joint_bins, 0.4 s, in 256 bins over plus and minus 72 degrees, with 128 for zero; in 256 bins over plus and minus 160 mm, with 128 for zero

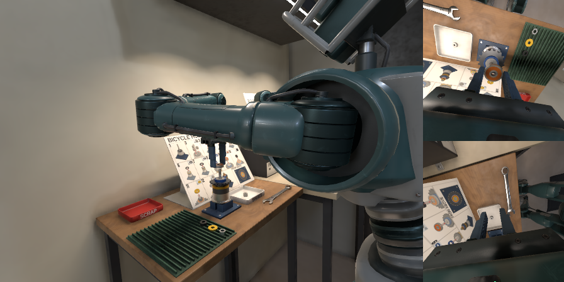R joints 103 56 -90 113 101 -98 -33, 409 -239 1070, -1 -1 -100, -100 0 1, 28. L joints 98 18 -86 93 97 -96 76, 443 23 1057, 0 0 -100, -1 100 0, 39. Torso joints 416. Base. Camera -59 558 1227, 70 -71 -13, -72 -70 -6

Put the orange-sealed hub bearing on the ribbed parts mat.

128 128 128 128 128 128 128 64 124 145 124 139 124 132 121 67 128 128 128 128
